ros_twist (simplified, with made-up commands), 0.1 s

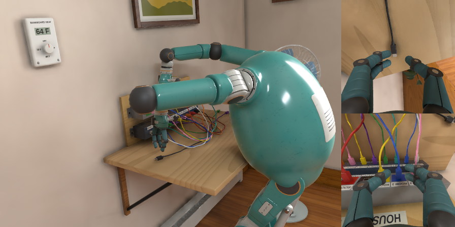R 521 47 200, 9 9 -99, -5 100 8, 30, tips 0 -25 145, 12 22 147, -12 23 146. L 383 280 68, 7 9 -99, -89 46 -2, 30, tips 0 24 145, 12 -23 146, -12 -23 146. Base. Camera -403 1180 553, 60 -75 -27, -80 -60 -9

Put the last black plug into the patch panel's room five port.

right_twist: {linear: {x: -0.122, y: -0.130, z: 0.040}, angular: {x: -0.02, y: -0.02, z: -0.54}}
right_gripper: {position: 0.029}
right_thumb: {thumb_x: 0.000, thumb_y: 0.000, thumb_z: 0.000}
right_index: {index_x: 0.000, index_y: 0.000, index_z: 0.000}
right_middle: {middle_x: 0.000, middle_y: 0.000, middle_z: 0.000}
left_twist: {linear: {x: 0.030, y: -0.025, z: -0.005}, angular: {x: 0.00, y: 0.01, z: 0.36}}
left_gripper: {position: 0.030}
left_thumb: {thumb_x: 0.000, thumb_y: 0.000, thumb_z: 0.000}
left_index: {index_x: 0.000, index_y: 0.000, index_z: 0.000}
left_middle: {middle_x: 0.000, middle_y: 0.000, middle_z: 0.000}
cmd_vel: {linear: {x: 0.000, y: 0.000}, angular: {z: 0.00}}
